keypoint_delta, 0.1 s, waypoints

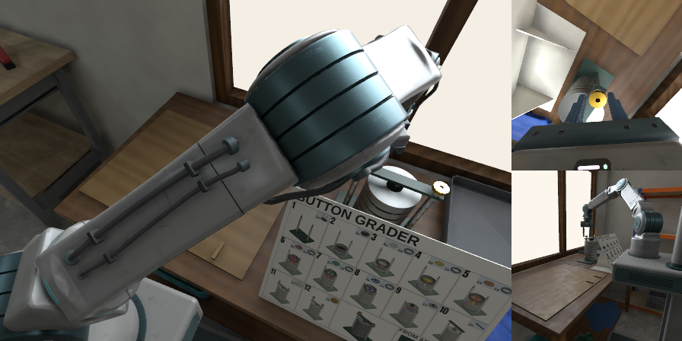R 256 503 440, -1 100 0, -15 0 99, 41. Base. Camera 753, 1 78 63, 100 -2 0

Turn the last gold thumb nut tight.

R499500501502500512500500486 B500500500
